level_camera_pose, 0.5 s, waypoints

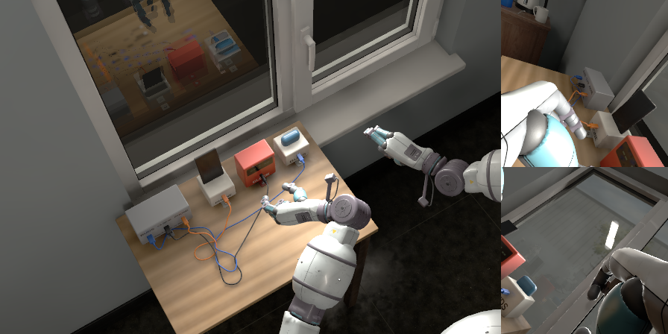R 237 1811 1025, -54 57 62, -58 -78 22, 27, tips 24 26 133, 25 91 135, 8 54 93. L -46 1821 868, -39 55 74, 85 -9 52, 27, tips 21 -25 153, 22 -91 155, 9 -54 93. Base. Camera 1946, -6 88 46, 100 7 0
R559953506446557562442422522027t500500500i500500500m500500500 L489955467461555574585491552027t500500500i500500500m500500500 B500500500

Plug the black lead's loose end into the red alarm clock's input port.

done
